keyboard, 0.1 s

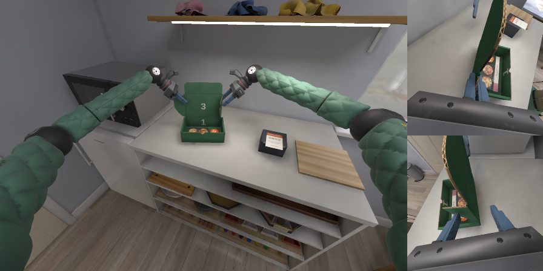R 113 381 794, -71 71 -2, -2 0 100, 68. L -107 382 793, 71 71 1, 1 0 -100, 3. Base. Head 0 38. Camera 561, 0 62 78, 100 0 0

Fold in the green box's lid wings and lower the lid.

R> a8 f1 x38 L> x2
